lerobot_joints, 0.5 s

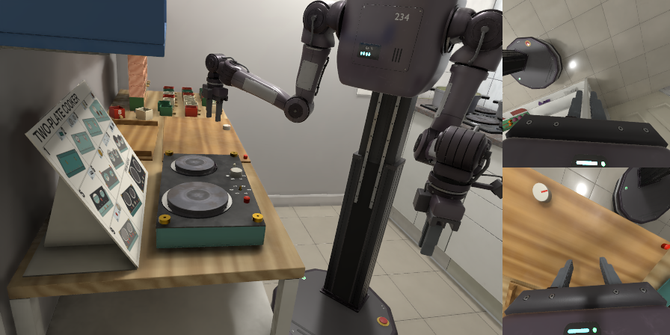R joints -3 5 75 107 14 -111 -77, 143 -601 105, 1 0 -100, 19 98 1, 51. L joints 9 -5 17 103 -22 -111 -64, 466 282 107, 0 0 -100, 93 37 0, 15. Torso joints 864. Base. Camera 1168 333 496, -75 -53 -40, -61 79 10
{"right_j1.pos": -3.2, "right_j2.pos": 4.5, "right_j3.pos": 74.8, "right_j4.pos": 107.0, "right_j5.pos": 13.8, "right_j6.pos": -111.1, "right_j7.pos": -76.9, "right_grip.pos": 46, "left_j1.pos": 8.5, "left_j2.pos": -5.5, "left_j3.pos": 17.0, "left_j4.pos": 103.3, "left_j5.pos": -21.6, "left_j6.pos": -111.2, "left_j7.pos": -64.3, "left_grip.pos": 13, "t1.pos": 864.1, "forward.pos": 0.0, "left.pos": 0.0, "turn_left.pos": 0.0}

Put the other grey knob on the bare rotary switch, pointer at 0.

{"right_j1.pos": -7.6, "right_j2.pos": 9.0, "right_j3.pos": 89.4, "right_j4.pos": 99.9, "right_j5.pos": 23.5, "right_j6.pos": -110.3, "right_j7.pos": -64.6, "right_grip.pos": 46, "left_j1.pos": 8.6, "left_j2.pos": -5.4, "left_j3.pos": 16.9, "left_j4.pos": 103.1, "left_j5.pos": -21.5, "left_j6.pos": -111.2, "left_j7.pos": -64.2, "left_grip.pos": 13, "t1.pos": 864.1, "forward.pos": 0.0, "left.pos": 0.0, "turn_left.pos": 0.0}
